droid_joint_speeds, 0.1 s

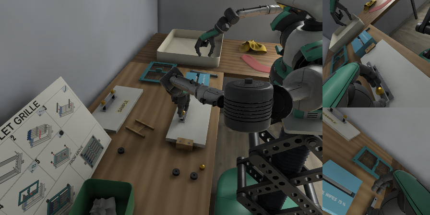R joints 73 104 -65 136 71 -56 41, 411 -342 156, 0 -1 -100, 100 0 0, 34, tips 14 23 124, 24 71 126, 7 72 126, -10 40 66, -21 39 60. L joints 107 49 -112 104 124 -50 -59, 446 88 77, -1 0 -100, 11 99 0, 32, tips 15 -23 124, 24 -70 126, 7 -70 125, -10 -40 66, -21 -39 60. Torso joints 224. Camera 334 862 638, 21 -79 -57, -97 -25 0

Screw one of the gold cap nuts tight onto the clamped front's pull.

[0.00, -0.01, 0.00, 0.00, -0.01, -0.01, 0.01, 0.65, 0.000, 0.000, 0.000, 0.000, 0.000, 0.000, 0.000, 0.000, 0.000, 0.000, 0.000, 0.000, 0.000, 0.000, 0.000, 0.71, 0.04, -0.80, 0.62, -1.27, 0.96, 2.45, 0.66, 0.000, 0.000, 0.000, 0.000, 0.000, 0.000, 0.000, 0.000, 0.000, 0.000, 0.000, 0.000, 0.000, 0.000, 0.000, 0.000]
